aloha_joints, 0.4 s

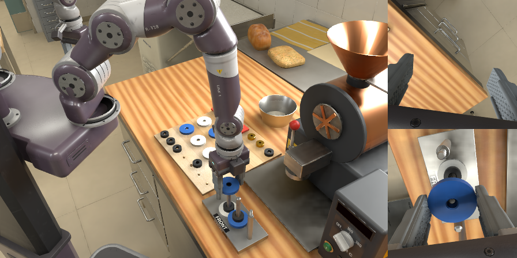R joints 73 44 19 110 0 7 52, 157 -509 139, 0 1 -100, 81 -58 -1, 57. L joints -18 3 28 118 0 31 18, 335 100 316, 0 0 -100, 0 100 0, 94. Torso joints 937. Base. Camera -425 -744 847, 68 38 -63, 44 -89 -7
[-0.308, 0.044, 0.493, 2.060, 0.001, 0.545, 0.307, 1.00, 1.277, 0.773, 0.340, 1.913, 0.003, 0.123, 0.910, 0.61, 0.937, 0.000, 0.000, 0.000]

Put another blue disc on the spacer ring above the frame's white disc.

[-0.308, 0.045, 0.493, 2.059, 0.001, 0.546, 0.308, 1.00, 1.275, 0.931, 0.377, 1.798, 0.008, 0.041, 0.908, 0.50, 0.937, 0.000, 0.000, 0.000]
